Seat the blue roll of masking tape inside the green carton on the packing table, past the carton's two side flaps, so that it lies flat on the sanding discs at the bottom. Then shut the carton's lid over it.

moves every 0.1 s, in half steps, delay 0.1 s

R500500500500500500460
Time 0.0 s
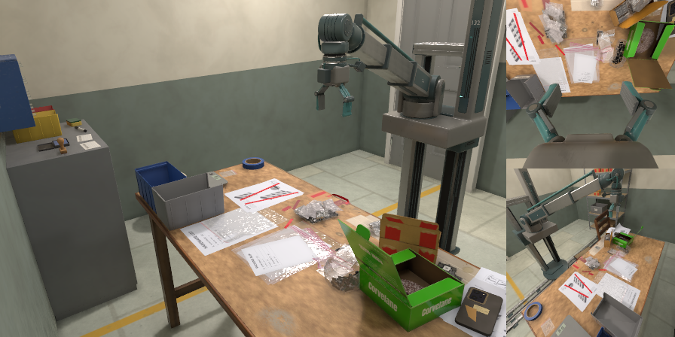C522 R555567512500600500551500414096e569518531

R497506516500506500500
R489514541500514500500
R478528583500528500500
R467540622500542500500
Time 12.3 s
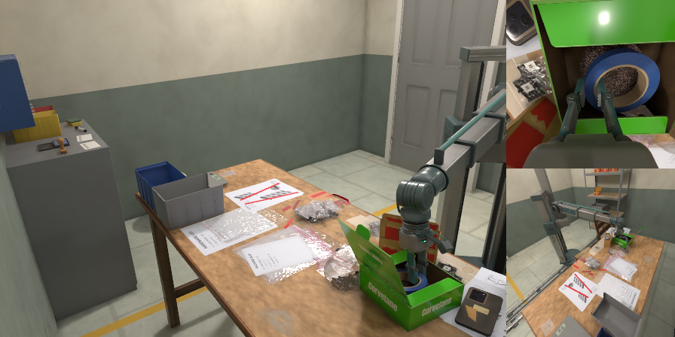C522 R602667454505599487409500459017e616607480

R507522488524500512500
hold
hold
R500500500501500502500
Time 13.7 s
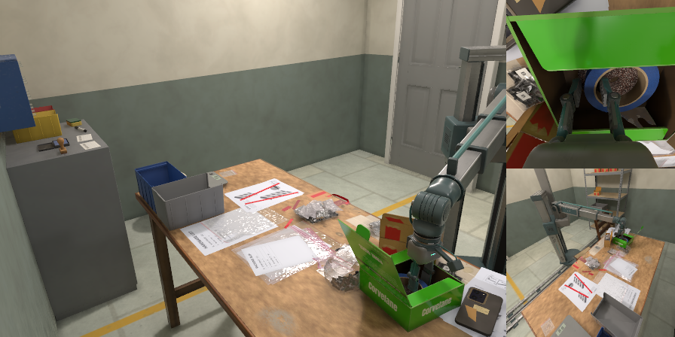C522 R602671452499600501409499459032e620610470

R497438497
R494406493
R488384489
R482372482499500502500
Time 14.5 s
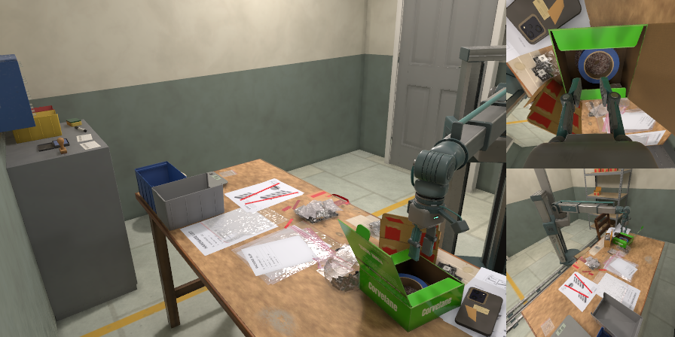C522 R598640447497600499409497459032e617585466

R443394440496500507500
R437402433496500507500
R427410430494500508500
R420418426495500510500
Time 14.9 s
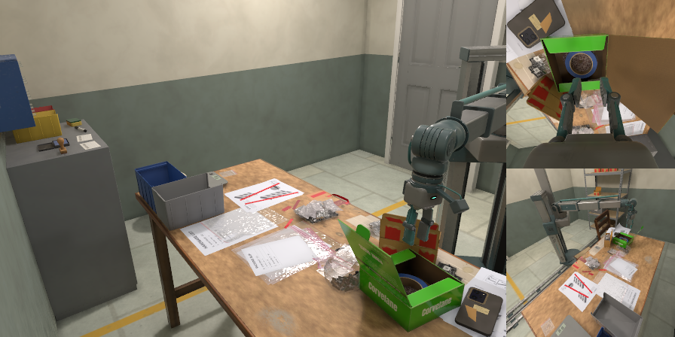C522 R588623437493600497409493459032e611570458

R411428426495500510500
R403438426495500510500
R394450431495500510500
R387464433495500510500
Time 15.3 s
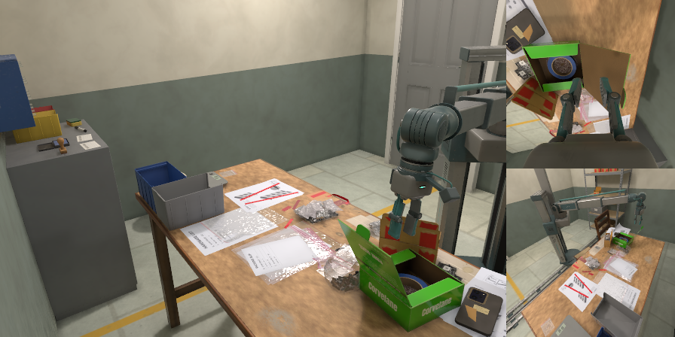C522 R574611425488599495410487459032e600559448

R391476440497500509500
R402486450497500509500
R427494465
R456498479
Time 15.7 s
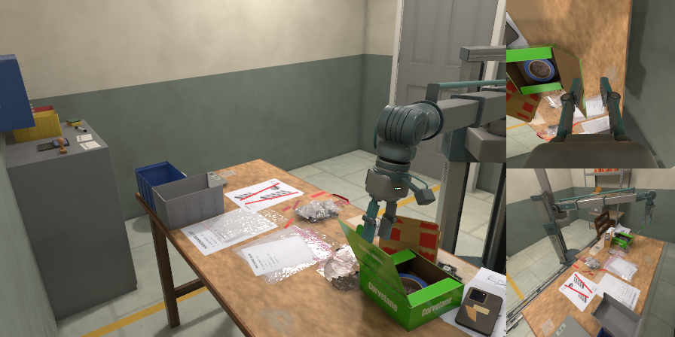C522 R557607416483598493410482459032e585555439

hold
hold
hold
hold
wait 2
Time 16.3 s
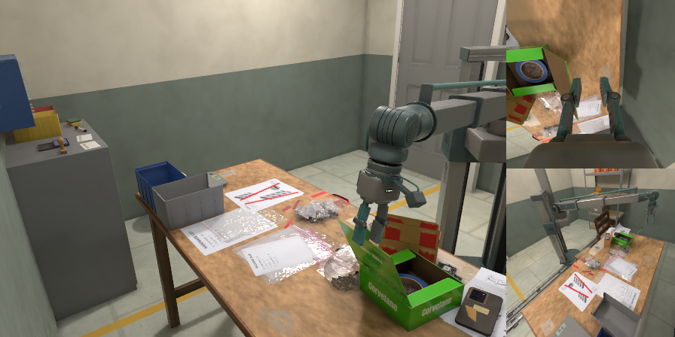C522 R553607414482598492411480459032e581555436

R501500502
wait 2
R502526501500500500468
R510550505
R536566516
R565562531
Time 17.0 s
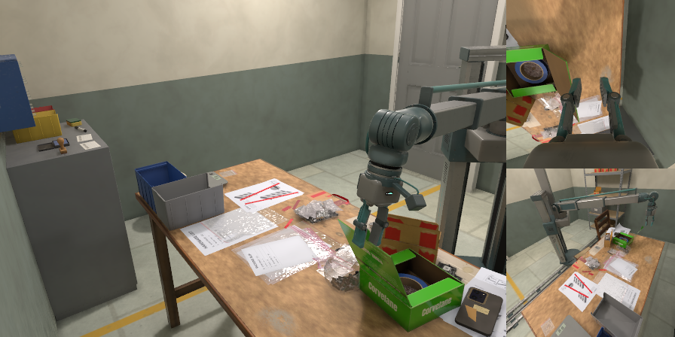C522 R554610415482598492411480459032e582557437

R596538543
R613514552
R625504555
R628516558501500498500
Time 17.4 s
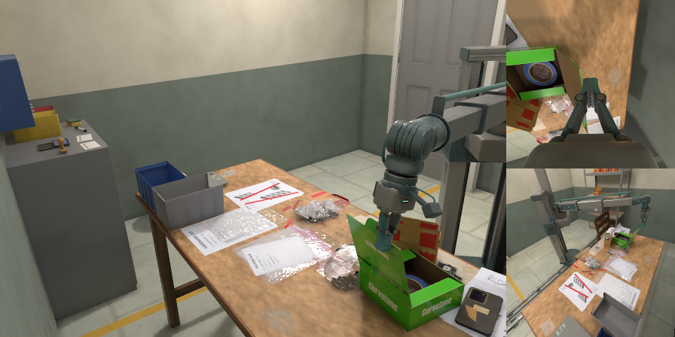C522 R566615420481598492411479460000e594562443

R625534557503500495500
R622548554504500493500
R618546553505500488500
R611562551506500486500
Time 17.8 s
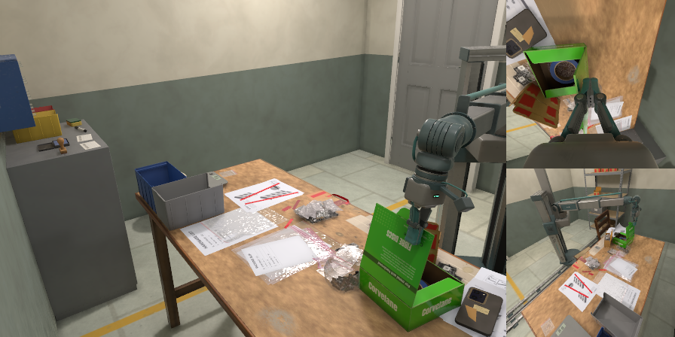C522 R586619429483598493410482459000e612565452

R594586543506500486500
R584602538508500483500
R570612532508500485500
R553620524506500486500
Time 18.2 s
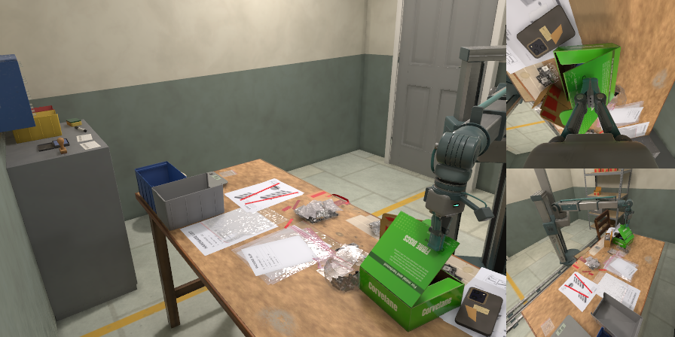C522 R603631437491599496409490459000e624576458

R536614515505500488500
R522596510503500491500
R512572505502500493500
R505550503
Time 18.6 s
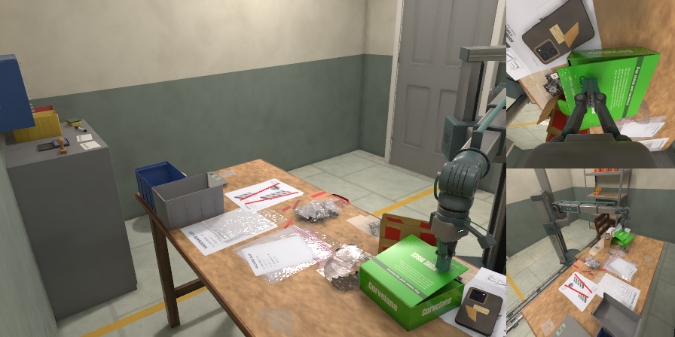C522 R610649440498600499409498459000e627591460

R502530501501500498500
hold
hold
hold
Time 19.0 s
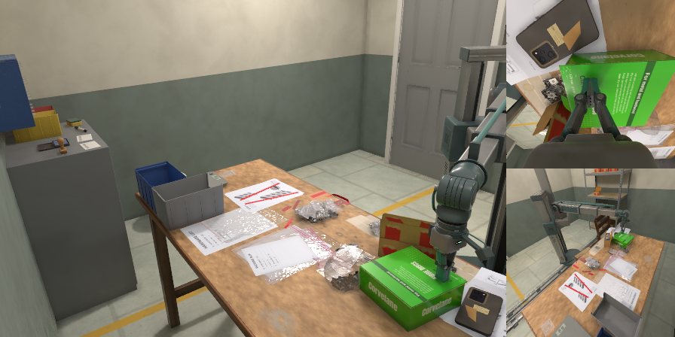C522 R611656441500600500409500459000e627597460

hold
hold
R500476500500500500540
R502448501500500500540
R507414502500500500540
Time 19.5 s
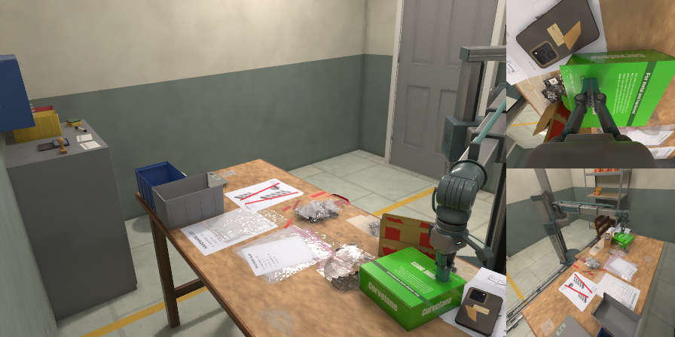C522 R611655441500600500409500459000e627597460

R512390507500500500540
R522378510500500500540
R529376514500500500540
R536388516500500500540
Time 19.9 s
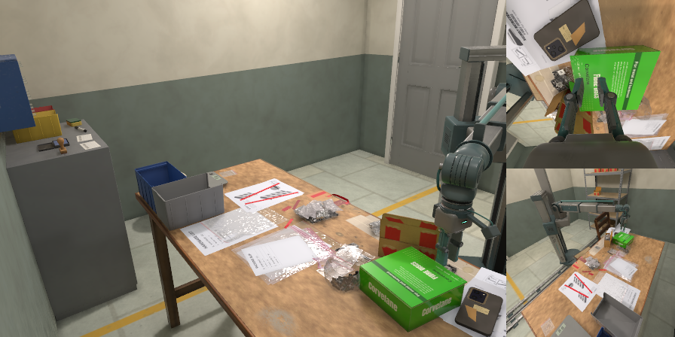C522 R612640441500600500409500459031e628583461

R536406516500500500540
R529438512500500500537
hold
hold
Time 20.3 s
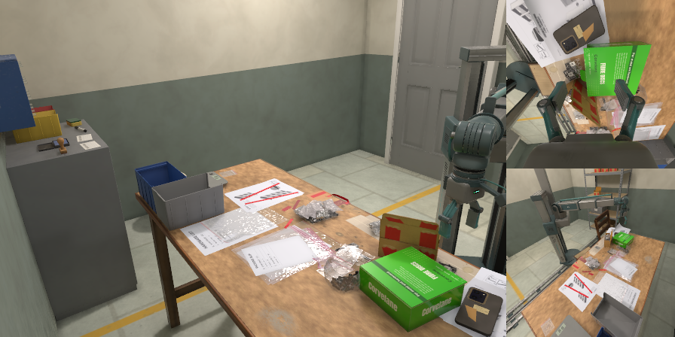C522 R618623444499600500409499459087e634569463

hold
hold
hold
hold
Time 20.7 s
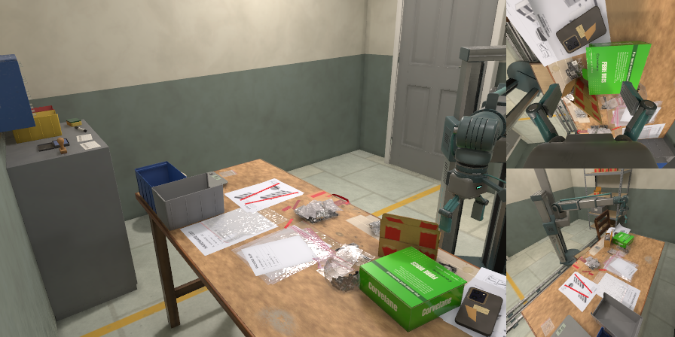C522 R619622444500600500409500459096e634568464

hold
hold
hold
hold
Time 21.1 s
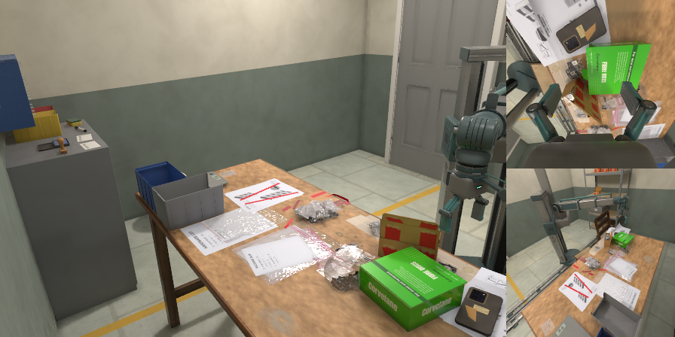C522 R619622444500600500409500459096e634568464

hold
hold
hold
hold
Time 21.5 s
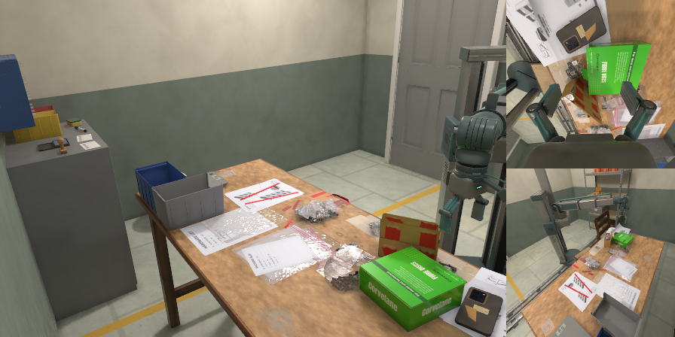C522 R619622444500600500409500459096e634568464

done
